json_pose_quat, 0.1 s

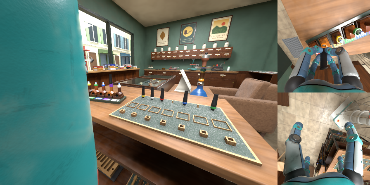R 341 -299 1128, 0 1 -100, 0 100 1, 126, tips 0 -73 123, 72 0 123, 0 72 123, -72 0 123. L 123 796 988, 1 0 -100, 89 -46 1, 14, tips 0 13 122, 13 0 123, 0 -15 122, -14 0 123. Base. Head 58 16. Camera 125 79 1064, 50 82 -28, 85 -53 0
{"right": {"position": [0.341, -0.299, 1.128], "rotation": [0.001, 0.001, -1.000, -0.003], "gripper": 0.126, "thumb": [0.000, -0.073, 0.123], "index": [0.072, 0.000, 0.123], "middle": [0.000, 0.072, 0.123], "ring": [-0.072, 0.000, 0.123]}, "left": {"position": [0.123, 0.796, 0.988], "rotation": [0.004, 0.853, 0.522, 0.003], "gripper": 0.014, "thumb": [0.000, 0.013, 0.122], "index": [0.013, 0.000, 0.123], "middle": [0.000, -0.015, 0.122], "ring": [-0.014, 0.000, 0.123]}, "base": [0.000, 0.000, 0.000], "head": [1.018, 0.287]}

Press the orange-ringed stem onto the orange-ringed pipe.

{"left": {"position": [0.123, 0.796, 0.978], "gripper": 0.000, "thumb": [0.000, 0.004, 0.117], "index": [-0.001, 0.000, 0.115], "middle": [0.000, -0.001, 0.115], "ring": [0.001, 0.000, 0.115]}}
